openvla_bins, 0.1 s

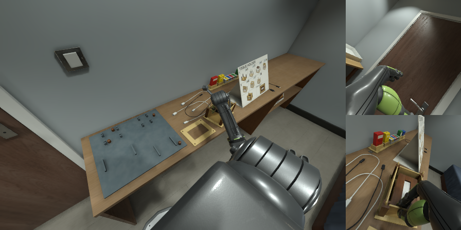R 263 -24 782, -14 55 82, 80 -42 42, 0, tips 14 39 124, 24 51 126, 6 55 125, -10 43 56, -22 42 51. L -486 302 46, -24 -69 68, 92 7 39, 96, tips 15 12 123, 21 -106 124, 4 -106 125, -13 -107 122, -28 -104 102. Base. Head -40 45. Camera 632, 0 -70 -71

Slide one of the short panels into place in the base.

128 128 128 128 128 128 0 127 123 130 129 131 130 128 130 129 128 128 128 128 128 128 128 128 128 128 128 128 255 128 128 128 128 128 128 128 128 128 128 128 128 128 128 128 128 128 128 128 128
